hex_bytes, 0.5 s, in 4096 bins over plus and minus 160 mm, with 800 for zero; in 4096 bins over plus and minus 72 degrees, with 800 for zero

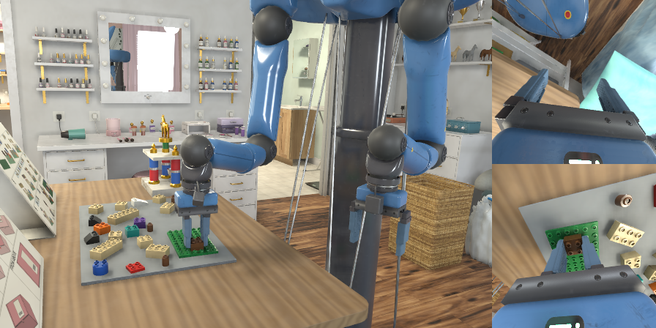R -112 389 936, 0 100 0, -93 -1 -36, 32. L 298 346 847, 0 100 0, 77 0 -64, 94. Base. Camera 424, 1 20 98, 100 -3 0

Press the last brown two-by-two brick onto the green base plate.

80080375680080080089B800800800800800800000800800800
